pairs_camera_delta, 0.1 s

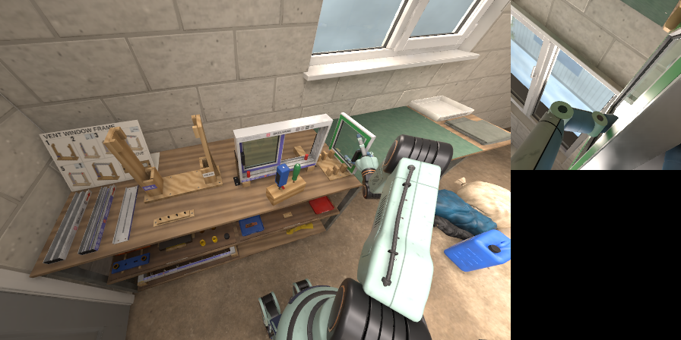R 542 -113 866, 15 -80 58, -99 -12 10, 115, tips 0 20 119, 77 47 143, -72 48 145. Base. Camera 1509, 0 -66 -75

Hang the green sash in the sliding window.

position x=+5 y=-21 z=-23 rotation rx=+0.4 ry=-0.3 rz=+1.5 grip=-14 thumb thumb_x=+0 thumb_y=+13 thumb_z=-28 index index_x=-8 index_y=-11 index_z=+6 middle middle_x=+4 middle_y=-19 middle_z=+5 | base forward=+0 left=+0 turn_left=+0.0
